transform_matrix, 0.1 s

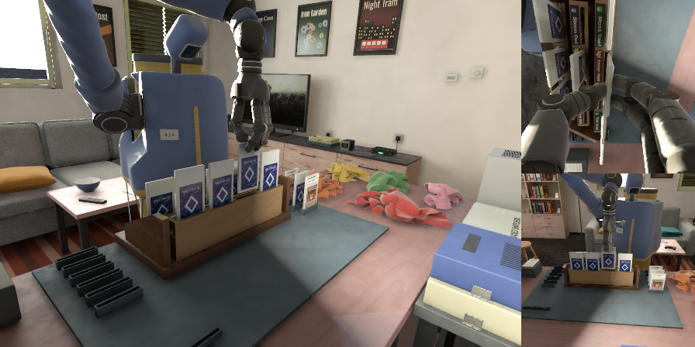R 591 90 281, 4 0 -100, 91 42 4, 1, tips 0 -12 176, 15 12 177, -15 12 178. Base. Camera 1341 -219 436, -87 40 -28, 41 91 4
matrix: -0.415 0.909 0.042 0.591 0.909 0.416 0.002 0.090 -0.016 0.039 -0.999 0.281; gripper: 0.001; thumb: 0.000 -0.012 0.176; index: 0.015 0.012 0.177; middle: -0.015 0.012 0.178
base: 0.000 0.000 0.000

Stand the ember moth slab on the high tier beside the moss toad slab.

matrix: -0.416 0.908 0.045 0.591 0.909 0.417 0.005 0.091 -0.014 0.043 -0.999 0.277; gripper: 0.000; thumb: 0.000 0.004 0.168; index: 0.015 -0.001 0.172; middle: -0.015 -0.002 0.172
